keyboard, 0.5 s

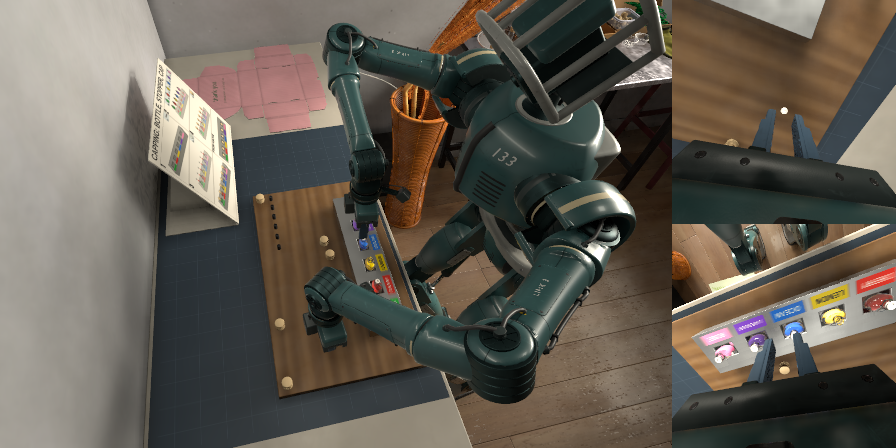R 65 824 646, 0 100 0, 10 0 -99, 26. L -16 860 379, 0 100 0, 29 0 -96, 24. Base. Camera 914, 0 78 62, 100 0 0

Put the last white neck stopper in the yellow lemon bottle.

R> a83 r14 w54 z9 L> f21 x17
